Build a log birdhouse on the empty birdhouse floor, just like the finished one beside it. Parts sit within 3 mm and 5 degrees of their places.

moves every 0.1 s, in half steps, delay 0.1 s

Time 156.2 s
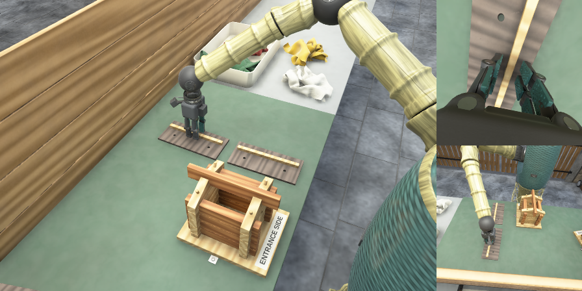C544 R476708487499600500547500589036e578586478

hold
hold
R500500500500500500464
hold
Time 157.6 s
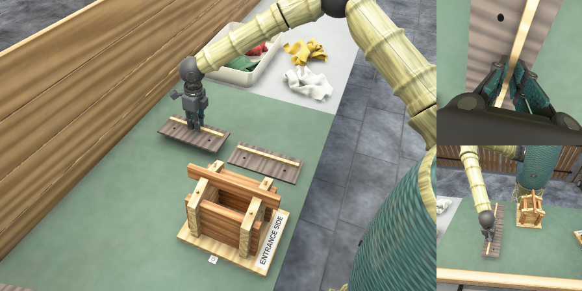C544 R478696485498600500546501589014e584579478

R540416435490500503500
R545426424490498503500e564456502
R548438418488498503500
R552446414488498505500
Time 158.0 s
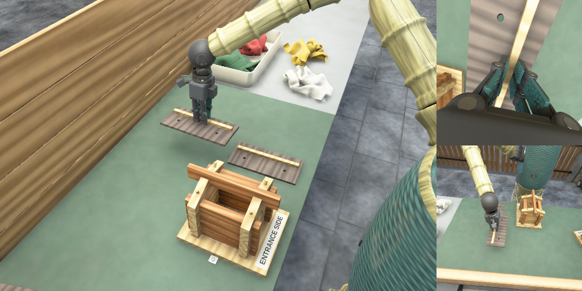C544 R486678472495600493546509588014e597568477

R554452411488500505500e564470502
R557456407488500505500e562476502
R557462405488498503500e558480501
R557466405488498503500
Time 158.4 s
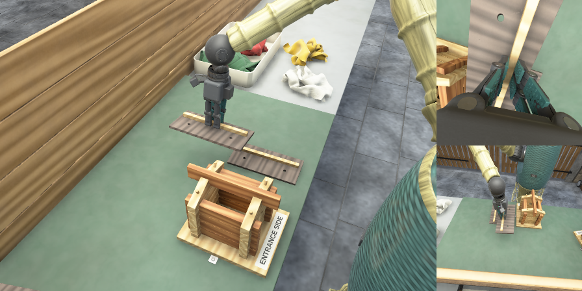C544 R497667453490598485545518588014e611560477

R557468405488498503500
R557468405488500505500e552486501
R557474405488500505500e548492502
R556482411488498503500e540494500
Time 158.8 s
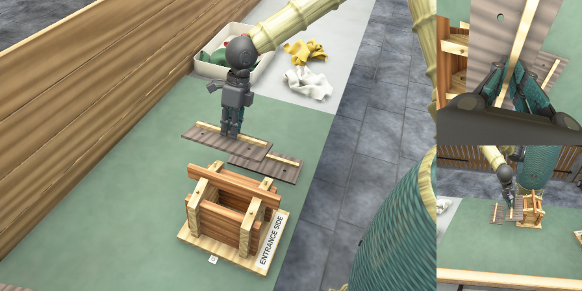C544 R509660433487597477543526586014e622556476

R547494424490498503500e528496499
R533510443492500501500e514504503
R519516466494500501500e503508506
R507510485e500506504
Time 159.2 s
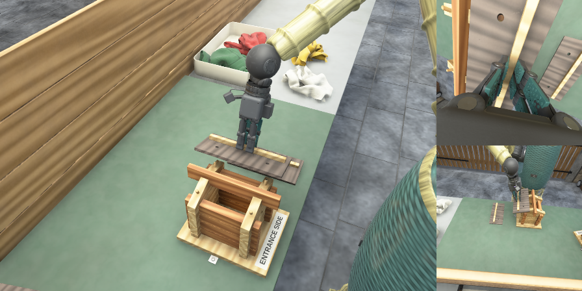C544 R519659417485595471542532585014e628554476

Re500502502
hold
hold
R497500494
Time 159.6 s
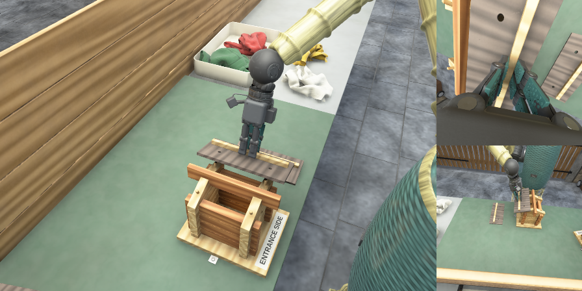C544 R520661415485594470542534584014e628555477

R493500487
R491502483
R491502483
R493504487500500502500
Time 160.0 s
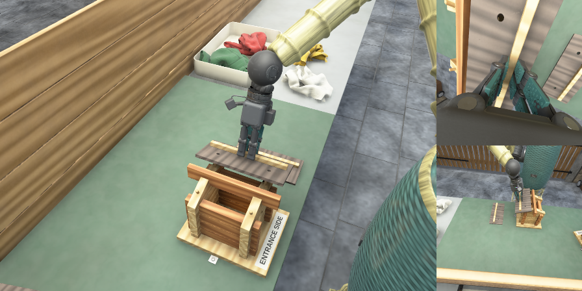C544 R519661413485594470542534584014e626554475

R495506491
R497506494
R499506494
R499508494
